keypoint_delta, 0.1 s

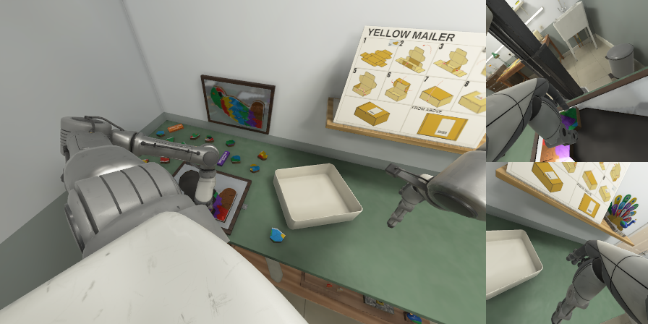R 405 415 226, 0 100 0, 77 0 64, 104, tips 9 -10 133, 25 112 135, 7 113 135, -11 113 131. L -159 667 363, 0 100 0, 11 0 99, 27, tips 13 -19 134, 16 -77 136, 7 -48 68, -11 -47 60. Base. Head 50 47. Camera 719, 0 73 68, 100 0 0

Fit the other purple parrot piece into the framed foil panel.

R500500500 L499505498499500486502500515t501491498i501510498m500500500r500500500 B500500500
